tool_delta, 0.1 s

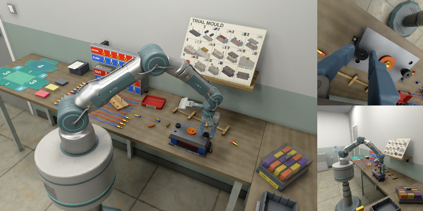R 257 941 1013, -8 100 1, -97 -8 25, 41. Camera 1059, 1 60 80, 100 -2 0

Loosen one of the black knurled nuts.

R491497500499494559500
